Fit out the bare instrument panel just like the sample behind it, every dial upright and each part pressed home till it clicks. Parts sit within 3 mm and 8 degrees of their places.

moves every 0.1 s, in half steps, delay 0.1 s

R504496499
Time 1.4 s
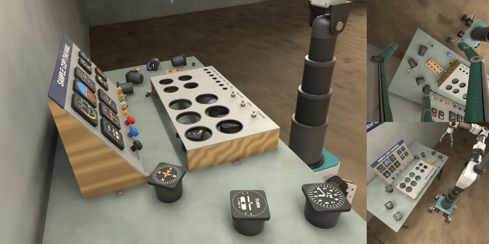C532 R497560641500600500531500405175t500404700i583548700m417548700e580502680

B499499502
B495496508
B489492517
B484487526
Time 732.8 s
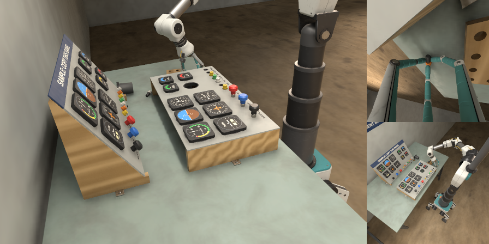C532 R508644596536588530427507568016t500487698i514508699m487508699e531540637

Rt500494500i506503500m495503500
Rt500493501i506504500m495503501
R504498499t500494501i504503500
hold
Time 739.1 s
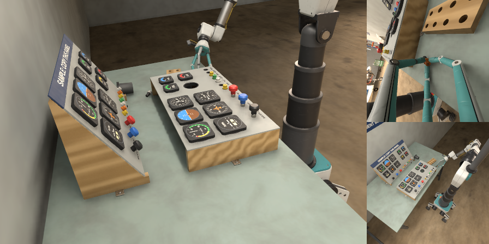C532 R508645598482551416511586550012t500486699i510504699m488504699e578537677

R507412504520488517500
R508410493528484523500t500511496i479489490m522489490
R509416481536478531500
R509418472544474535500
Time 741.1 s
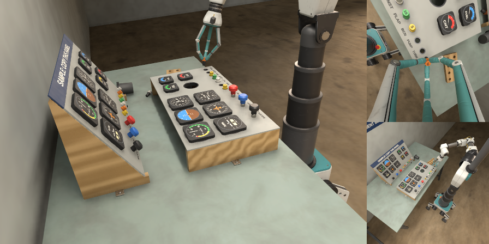C532 R516615571472595489418483555010t500489698i509504699m488504699e554540663

R516494428545462504500i478490490m522492491
R516496428538468503500
R517502437528480502500
R514506454515490502500
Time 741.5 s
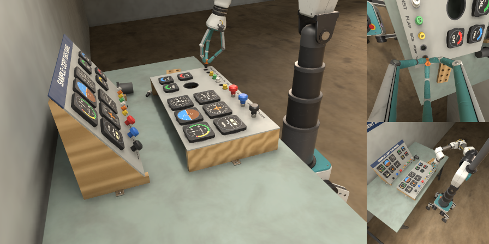C532 R518615561471595505410471532010t500489698i509504699m488504699e539548643

R510506470506496500500
hold
R504502493
hold
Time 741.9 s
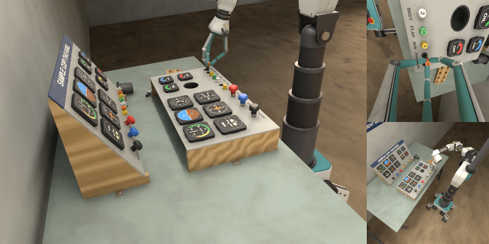C532 R519616556470595509409469528010t500489698i509504699m488504699e536550638

hold
R503498497
Rt500510497i477491490m523492491
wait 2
R499502496497498488500t500512496i474489488m527490489
R496506495493496477500t500514495i472488486m528489487
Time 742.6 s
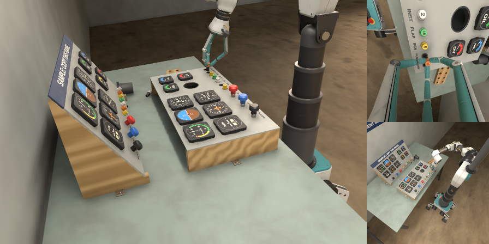C532 R519616556471595509409469528010t500489698i509504699m488504699e536550638

R496516495493496477500m529489487
R499524496
R501534498m528489488
R503542497
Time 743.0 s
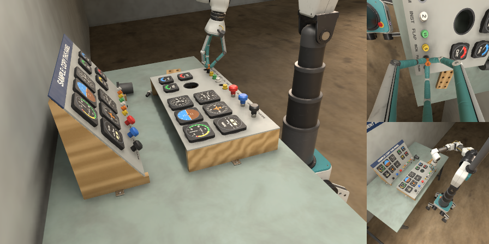C532 R519620555481598505406480527010t500489698i509504699m488504699e538551640

R502546499
R504544499
R502538499t500516494i476486489m526487489
R500532500
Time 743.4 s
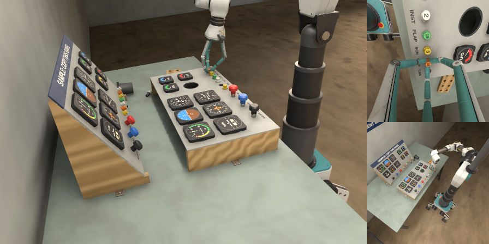C532 R519624555481598505406480527009t500491697i508506698m487506698e538552640

R498520501
R498508501
R498498501
R500488500
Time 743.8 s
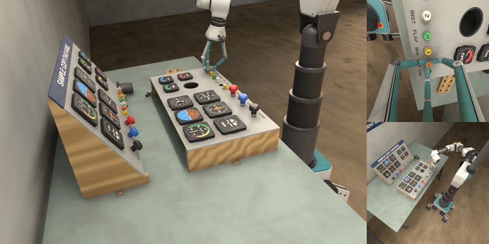C532 R519624555481598505406480527009t500491696i509506698m487506698e538552640

R500488500
hold
hold
Rt500517493i475488488m525489489
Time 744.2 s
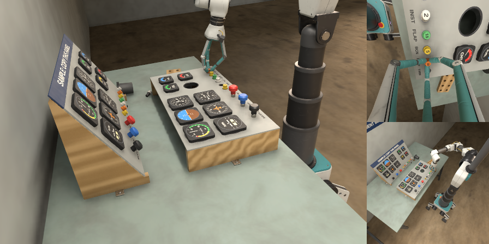C532 R519623555481598505406481527010t500490698i509505699m488504699e538552640

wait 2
R502494499t500509497i487494495m513494495
R502496499t500499500i500499500m500499500
Ri501500500m499500500
R504492499t500499500i501501500m499501500
